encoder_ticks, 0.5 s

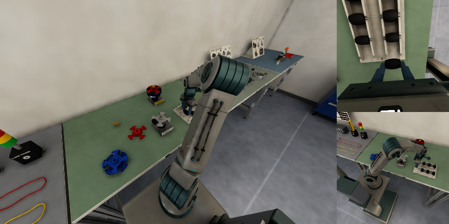R joints 76 27 36 105 -20 53 59, 382 -360 90, 1 0 -100, -100 0 -1, 43. Torso joints 467. Base. Camera -11 100 634, 58 -44 -69, -60 -80 0
2917,2357,2459,3247,1825,2654,2717,43,467,0,0,2048

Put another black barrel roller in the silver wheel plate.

2829,2269,2498,3298,1878,2681,2822,30,467,0,0,2048
